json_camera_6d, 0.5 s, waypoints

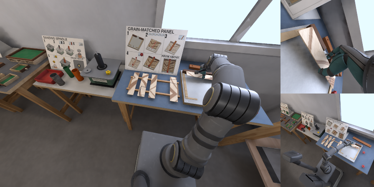R 433 -126 654, 32 59 74, 16 -80 57, 25, tips 13 13 105, 13 65 105, 5 37 53. Base. Camera 1371, 0 -60 -80
{"arm": {"position": [0.433, -0.126, 0.654], "rotation": [-0.933, 0.063, 0.354, 0.163, -0.803, 0.573], "gripper": 0.025, "thumb": [0.013, 0.013, 0.105], "index": [0.013, 0.065, 0.105], "middle": [0.005, 0.037, 0.053]}, "base": [0.000, 0.000, 0.000]}

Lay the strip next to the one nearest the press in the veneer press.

{"arm": {"position": [0.436, -0.120, 0.665], "rotation": [-0.928, 0.052, 0.368, 0.181, -0.802, 0.570], "gripper": 0.010, "thumb": [0.014, 0.027, 0.103], "index": [0.014, 0.052, 0.103], "middle": [0.005, 0.037, 0.053]}, "base": [0.000, 0.000, 0.000]}
